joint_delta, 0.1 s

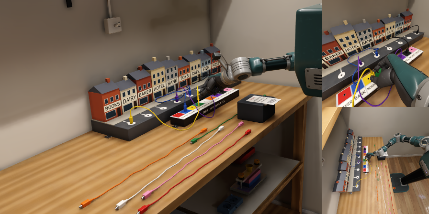R joints 38 56 -56 106 12 -55 126, 626 -220 87, 54 46 -71, 65 -76 1, 1, tips 16 36 124, 17 57 126, 7 46 62, -10 43 56, -22 42 51. Torso joints 694. Base. Camera -220 1000 550, 62 -71 -32, -77 -64 -8

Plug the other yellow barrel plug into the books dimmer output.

R503492498492502499496499t502515495i502484494m500499500r500500500l501499501 B500500500
